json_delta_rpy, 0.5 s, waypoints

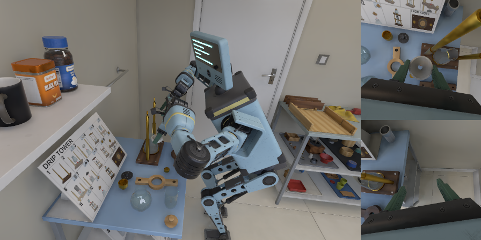R 491 -156 154, 55 16 -82, 28 -96 -1, 79. L 453 216 195, 44 -4 -90, -9 -100 0, 54. Base. Camera 302 1025 754, 5 -88 -48, -99 -9 7

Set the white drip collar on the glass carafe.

{"right": {"position": {"x": 0.0, "y": 0.2, "z": 0.3}, "rotation": {"roll": -0.3, "pitch": -0.1, "yaw": -0.1}}, "left": {"position": {"x": 22.6, "y": -102.0, "z": -9.0}, "rotation": {"roll": -0.5, "pitch": 0.0, "yaw": -8.9}, "grip": 0.36}, "base": {"forward": -0.5, "left": 0.0, "turn_left": 0.0}}
